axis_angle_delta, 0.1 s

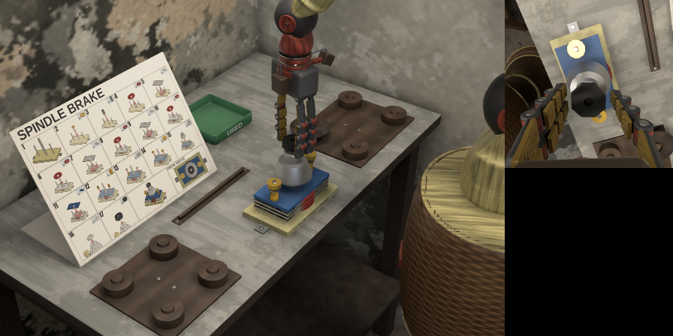R 450 -112 172, 0 0 -100, 77 -64 0, 60. Base. Camera 223 1225 1072, 19 -79 -58, -97 -22 -1

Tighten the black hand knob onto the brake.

position: 0.0 0.0 0.0; rotation: 0.00 0.00 1.00 30.0
base: 0.0 0.0 0.0
